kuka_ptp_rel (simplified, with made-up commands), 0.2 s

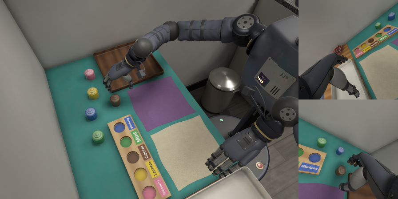R joints 63 49 -47 99 44 -93 53, 612 -318 127, -1 0 -100, 94 -35 -1, 73, tips 15 4 125, 21 91 126, 4 92 125, -12 93 122, -28 94 107. L joints 99 47 -74 129 72 -97 78, 456 142 219, 0 0 -100, -100 0 0, 96, tips 15 12 123, 21 -106 124, 4 -106 125, -13 -107 122, -28 -104 102. Torso joints 592. Base. Camera 768 231 837, -27 -50 -82, -88 47 0

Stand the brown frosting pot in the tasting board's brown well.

R: PTP_REL {A1 -1.11, A2 -2.12, A3 -1.02, A4 -6.27, A5 -3.56, A6 3.05, A7 1.11}
R: GRIP(69.2)
R: SET_thumb({thumb_x 0.0, thumb_y -0.3, thumb_z -0.8})
R: SET_index({index_x 0.0, index_y -1.8, index_z 0.1})
R: SET_middle({middle_x 0.0, middle_y -5.5, middle_z 0.0})
R: SET_ring({ring_x 0.0, ring_y -2.3, ring_z 0.0})
R: SET_little({little_x -0.7, little_y -4.2, little_z 1.2})
L: PTP_REL {A1 0.04, A2 -0.04, A3 0.02, A4 0.05, A5 0.03, A6 -0.06, A7 0.08}
